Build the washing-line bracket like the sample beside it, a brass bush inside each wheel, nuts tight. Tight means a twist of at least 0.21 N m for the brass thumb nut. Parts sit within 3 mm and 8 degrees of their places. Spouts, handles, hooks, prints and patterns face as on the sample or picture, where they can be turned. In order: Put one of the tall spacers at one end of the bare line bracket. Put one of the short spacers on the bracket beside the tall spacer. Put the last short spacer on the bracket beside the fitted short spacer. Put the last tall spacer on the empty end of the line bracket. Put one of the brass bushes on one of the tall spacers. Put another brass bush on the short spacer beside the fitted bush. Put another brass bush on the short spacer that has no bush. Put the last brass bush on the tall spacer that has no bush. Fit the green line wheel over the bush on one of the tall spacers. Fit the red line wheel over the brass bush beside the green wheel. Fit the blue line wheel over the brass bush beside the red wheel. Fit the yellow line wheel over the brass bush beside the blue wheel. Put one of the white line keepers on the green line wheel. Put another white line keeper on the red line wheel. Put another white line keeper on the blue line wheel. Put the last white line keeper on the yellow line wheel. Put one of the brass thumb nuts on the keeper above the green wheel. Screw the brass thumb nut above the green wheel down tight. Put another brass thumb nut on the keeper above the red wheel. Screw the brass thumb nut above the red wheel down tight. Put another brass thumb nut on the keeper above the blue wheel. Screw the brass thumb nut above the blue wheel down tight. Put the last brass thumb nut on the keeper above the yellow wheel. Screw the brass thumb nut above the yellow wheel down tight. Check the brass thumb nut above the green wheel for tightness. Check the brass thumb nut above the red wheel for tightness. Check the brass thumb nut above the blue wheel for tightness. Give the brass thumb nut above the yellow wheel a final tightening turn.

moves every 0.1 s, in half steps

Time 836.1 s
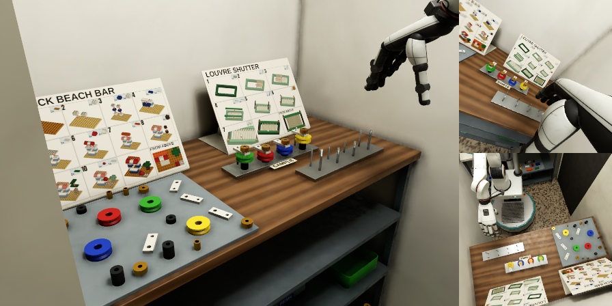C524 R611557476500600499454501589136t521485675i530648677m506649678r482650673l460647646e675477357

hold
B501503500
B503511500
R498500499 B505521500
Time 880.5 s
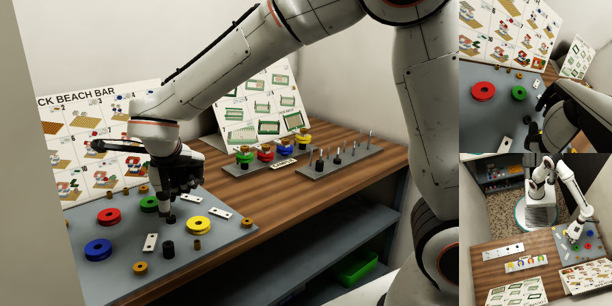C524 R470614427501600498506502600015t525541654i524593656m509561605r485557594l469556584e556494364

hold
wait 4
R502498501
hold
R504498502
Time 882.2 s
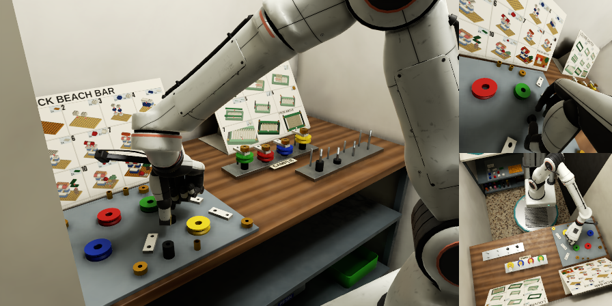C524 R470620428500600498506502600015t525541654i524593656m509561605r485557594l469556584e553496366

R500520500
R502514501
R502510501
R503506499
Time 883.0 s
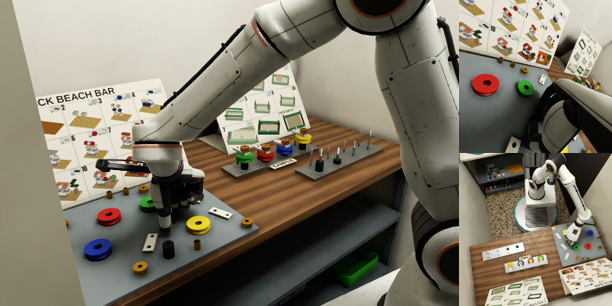C524 R470624428500600498506502600011t525543654i525591656m509561605r485557594l469556584e551497366

hold
Ri501495500
Rt500501500
Rt500502500i501495500
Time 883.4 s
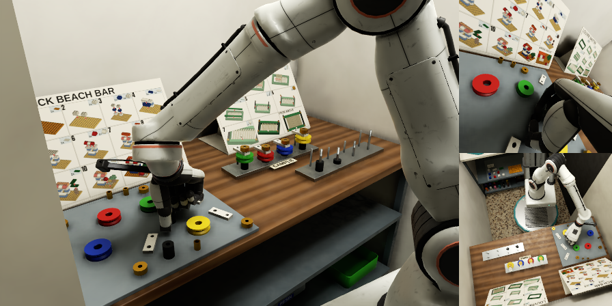C524 R470624428500600498506502600007t525545655i525586657m509561605r485557594l469556584e551497366

Rt500499499i500500499r500500499l501500500
Rt500502498i500498498m500500496r500500496l501501497
Rm500499495l501501496
Rt500504499i500496499m500500495r500500496
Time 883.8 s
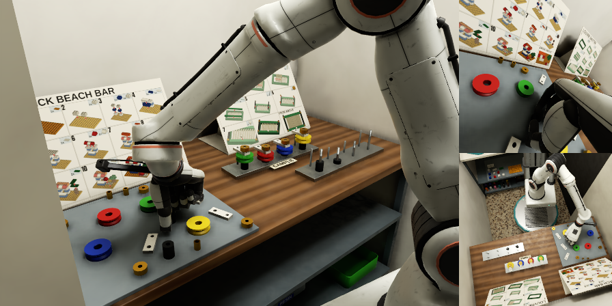C524 R470624428500600498506502600006t524545653i525586656m509561601r486557590l470557581e551497366

Rm500500495r500500496l501501497
Rm500500495r500501496l501501497
Rt501504499m500500496r500501496l501501497
R502492501m500500496r500501496l500501497
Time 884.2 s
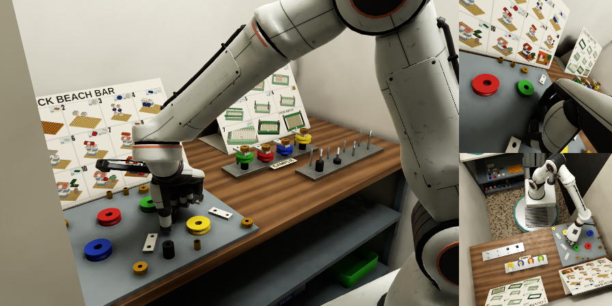C524 R470624428500600498506502600006t524546654i525585656m509561595r486558586l470558577e551497366

R502480501m500501496r500501496l500501497
R506458502
R515434506m500502498r500501497l500500498
R530422517500502500500
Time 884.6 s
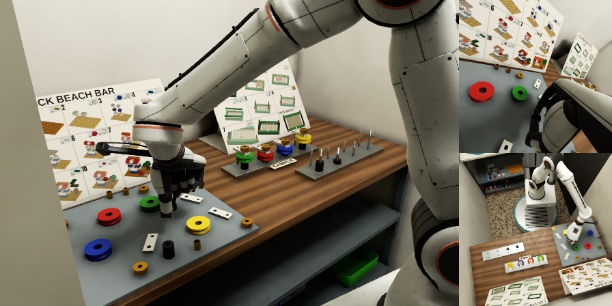C524 R471613429500600498506502600007t525546654i525585656m509563591r486559582l469559574e555494365

R550422530500506500500m500501499r500502498
R571434543501508498500
R582452553501510498500
R587470557501510498500
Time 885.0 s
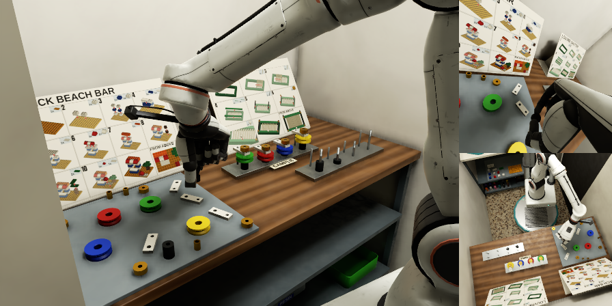C524 R486601439500600498512502599007t525546654i525585656m509563591r486560581l469559573e568490362

R590482559501510498500
R594490560501512498500
R594496560503512499500
R593498557503510499500
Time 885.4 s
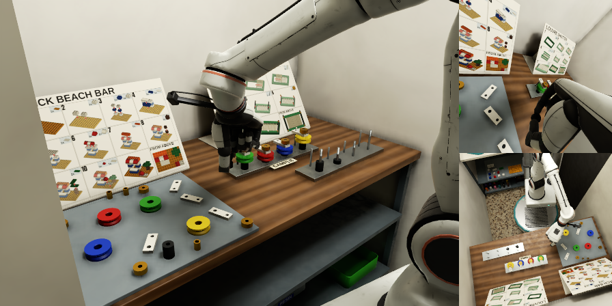C524 R506599452499600498520502598007t525546654i525585656m509563591r486560581l469559573e576489361

R592500559503510499500
R592500559503510499500
R594500560501510498500
R594500560503512497500
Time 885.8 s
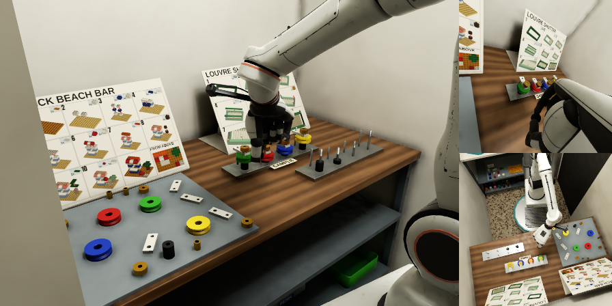C524 R527599465499600498527502596007t525546654i525585656m509563591r486560581l469559573e580488360

R592500559503512497500
R590500559503510499500
R591498561503510499500
R592498559503510497500
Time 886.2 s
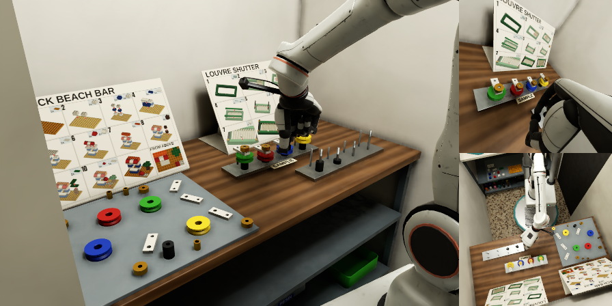C524 R546599478499600498534502594007t525546654i525585656m509563591r486560581l469559573e581489362

R592500559503512497500
R594500560503512497500
R592500559501510498500
R590500559503510499500
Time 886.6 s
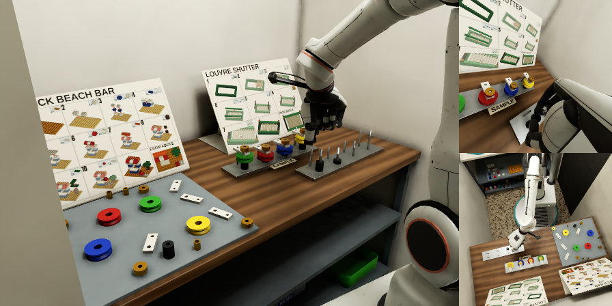C524 R566599492499600498541502591007t525546654i525585656m509563591r486560581l469559573e582490369

R591500561503512497500
R593500562503512497500
R592500559503510497500
R592500559503510497500
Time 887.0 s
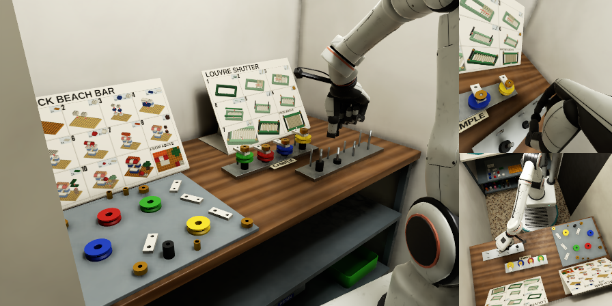C524 R586599505499600499548501588007t525546654i525585656m509563591r486560581l469559573e584492378

R592500559503510499500
R585510556503508499500
R574526550
R549538532502502496500
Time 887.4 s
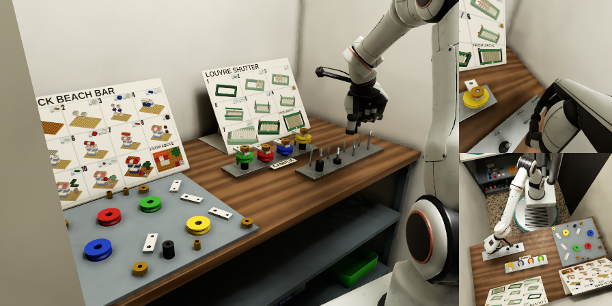C524 R603603516499600499552501585007t525546654i525585656m509563591r486560581l469559573e588496389

R526540516
R507530505
R500514500
hold
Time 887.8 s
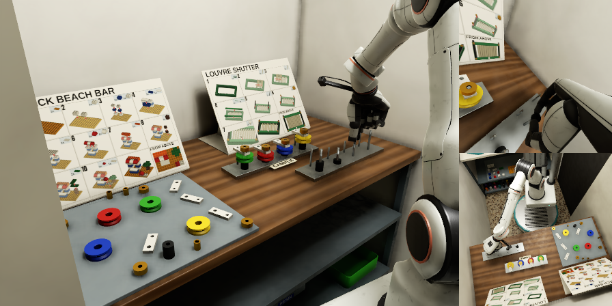C524 R605608518500600500553500585007t525546654i525585656m509563591r486560581l469559573e588498394

hold
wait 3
R499498497
hold
hold
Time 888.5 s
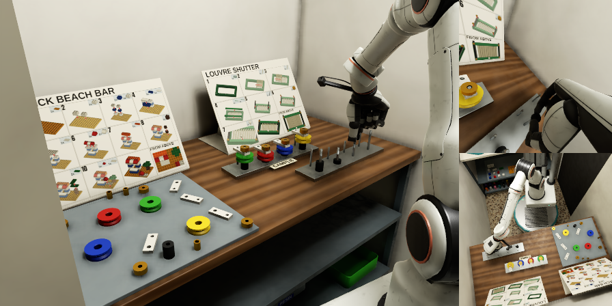C524 R605608518501600500553500585007t525546654i525585656m509563591r486560581l469559573e588498394

hold
R499500497
R499504497
R499508497501500503500
R501508498
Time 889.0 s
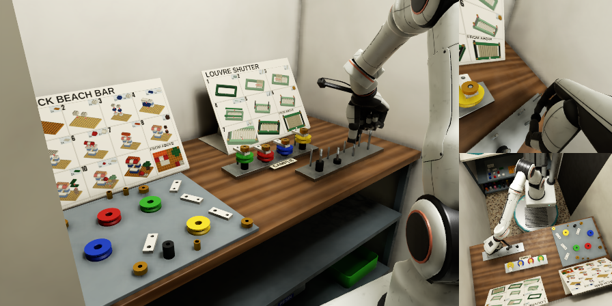C524 R605609517499600500553500585007t525546654i525585656m509563591r486560581l469559573e588498394

R501506498
R501504498
R499504497
R499504497
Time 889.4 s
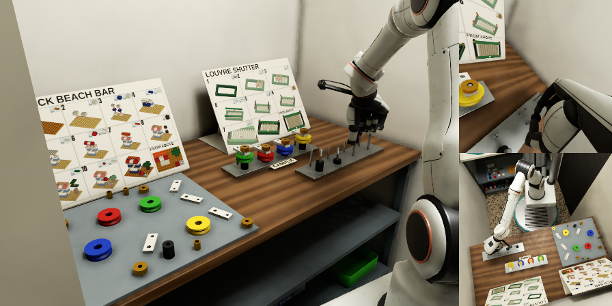C524 R605611517499600500553500585007t525546654i525585656m509563591r486560581l469559573e589498394

R501504498
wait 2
R499498497
hold
R499502497
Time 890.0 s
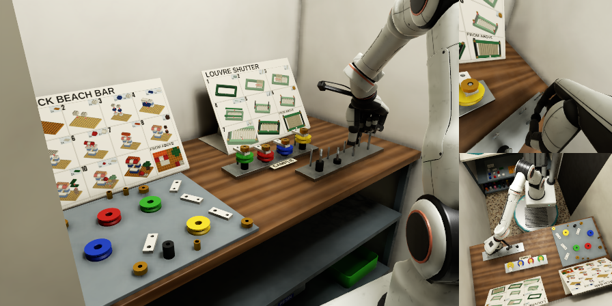C524 R605611517499600500553500585007t525546654i525585656m509563591r486560581l469559573e589499395

R501510498
R501522498
R501534498
R499538497
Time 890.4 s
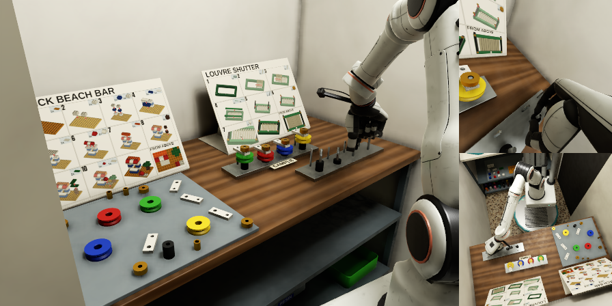C524 R605618517499600500553500585007t525546654i525585656m509563591r486560581l469559573e589500397

R500534500
R500526500
R501518498
R499510497
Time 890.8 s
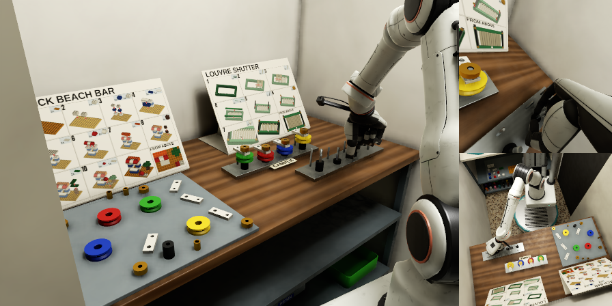C524 R605623517499600500553500585007t525546654i525585656m509563590r486560581l469559573e589502400

Rt501503500
Rt500502500m500500502r499500501l501500501
hold
Rt501503499
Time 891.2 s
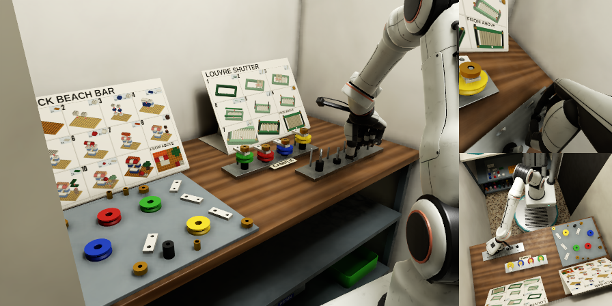C524 R605623518499600500553500585007t525546654i525585656m509563592r485560582l469559574e589502400

Rt500502500i500498500
Rt501500500i500499500m500500499r501500499l500500499
Rt500499500i500501500
Rt500498500i500502500r500500499
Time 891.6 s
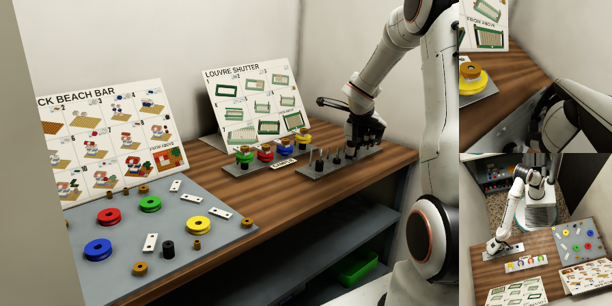C524 R605623518499600500553500585009t525545654i525586656m509563591r486560581l469559574e589502400

Rt500497500i500503500
Rt500497500i500503500
Rt500497500i499504500
Rt500499500i499504500
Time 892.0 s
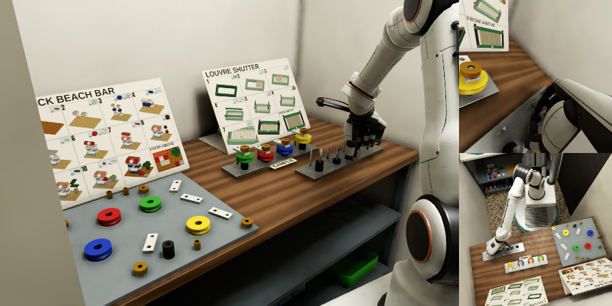C524 R605623518499600500553500585014t525541654i525590656m509563591r486560581l469559573e589502400

hold
hold
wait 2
R499482497
R499460497
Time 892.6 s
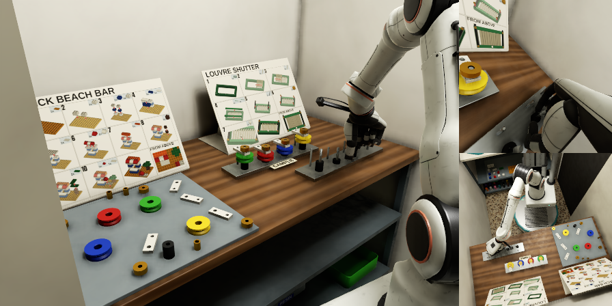C524 R605622517499600500553500585015t525541654i524592656m509563591r486560581l469559573e589501399

R501430498i500499500
R498412495t500499500i500501500m500499505r500499502l501498503
R484408482498498499500m500499508r500499505l501498505
R466420468498496499500m500498510r500499505
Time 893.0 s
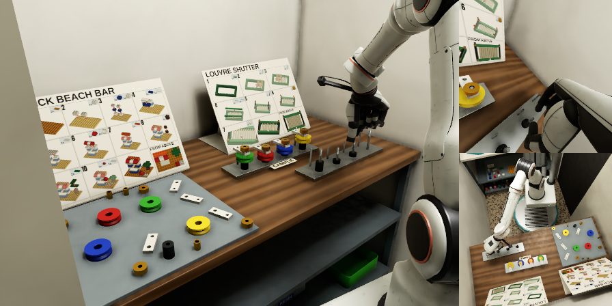C524 R604605516500600500552500585015t525541654i524592656m509562596r486559583l469557576e588497391

R444450448500492500500m500500508r500496505l501497504
R428482434500490500500m500500506r500497505l501498504
R421498427497492501500r500498505
R420500424497492501500l501500502
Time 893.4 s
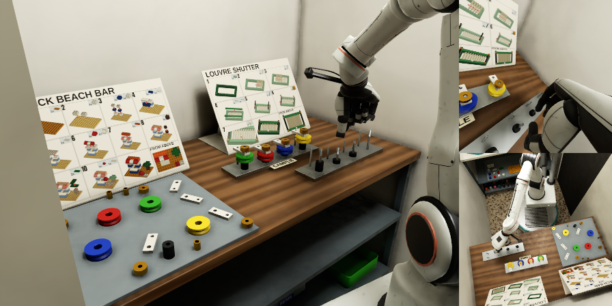C524 R589599503500600501547499588016t525540654i524593656m509562604r486556590l470554581e585491377

R421500427497490501500r500501502l501500502
R421500427497490501500r500501502l500501502
R420502424497490501500r500501502
R421502427497492503500l500501501
